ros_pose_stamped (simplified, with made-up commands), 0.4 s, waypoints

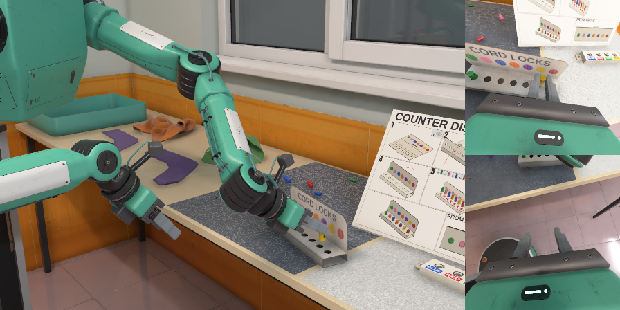R 444 -190 113, 42 46 -78, 74 -68 0, 49. L 733 -49 71, 69 48 -55, 58 -81 1, 13. Camera 766 -1111 552, -19 94 -29, 98 19 -2
right_pose: {position: {x: 0.4436, y: -0.1905, z: 0.1132}, orientation: {x: -0.864, y: -0.379, z: -0.302, w: 0.134}}
right_gripper: {position: 0.0494}
left_pose: {position: {x: 0.7329, y: -0.0491, z: 0.0712}, orientation: {x: -0.836, y: -0.270, z: -0.455, w: 0.141}}
left_gripper: {position: 0.0128}

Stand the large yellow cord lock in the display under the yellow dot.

right_pose: {position: {x: 0.4437, y: -0.1904, z: 0.1132}, orientation: {x: -0.864, y: -0.379, z: -0.302, w: 0.133}}
left_pose: {position: {x: 0.7310, y: -0.0472, z: 0.0680}, orientation: {x: -0.842, y: -0.272, z: -0.446, w: 0.139}}
left_gripper: {position: 0.0099}
